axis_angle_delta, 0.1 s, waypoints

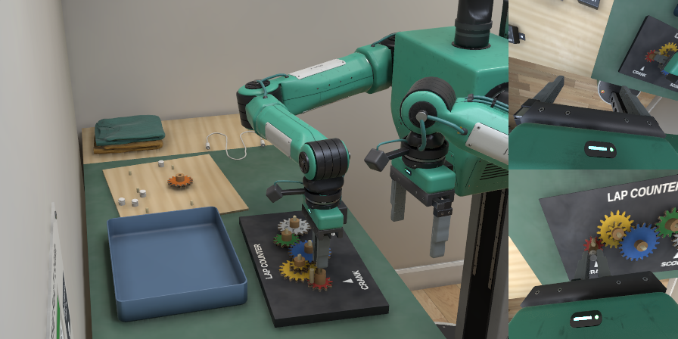R 477 191 883, 1 0 -100, -11 -99 0, 15. L 419 426 1058, 0 0 -100, 0 -100 0, 110. Base. Camera 982 1292 1630, -29 -86 -42, -95 33 -1

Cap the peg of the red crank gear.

right position: -0.1 -0.1 -0.5; rotation: -0.36 -0.29 -0.88 0.3; gripper: 0.0
left position: 0.0 0.0 0.0; rotation: 0.71 -0.71 -0.03 0.1
base: 0.0 0.0 0.0
